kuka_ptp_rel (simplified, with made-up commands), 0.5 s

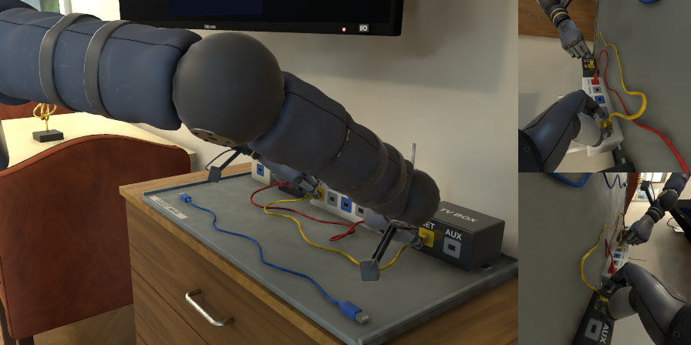R joints 82 66 -114 71 0 32 14, 636 -425 901, 78 -4 -62, 5 100 0, 4, tips 15 32 124, 16 60 126, 7 43 74, -10 40 64, -21 39 58. L joints 78 0 -105 61 43 -18 -8, 673 -156 900, 71 -4 -70, 0 100 -5, 2, tips 14 -35 124, 16 -58 125, 7 -45 63, -11 -44 55, -22 -42 51. Torso joints 717. Base. Camera -27 -876 1247, 59 75 -29, 79 -61 0

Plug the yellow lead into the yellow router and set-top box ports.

R: PTP_REL {A1 -1.46, A2 -0.27, A3 0.80, A4 -0.53, A5 0.83, A6 0.05, A7 -1.25}
R: GRIP(9.7)
R: SET_index({index_x 0.0, index_y -1.1, index_z 0.2})
R: SET_ring({ring_x 0.0, ring_y 0.0, ring_z 1.1})
L: GRIP(0.0)
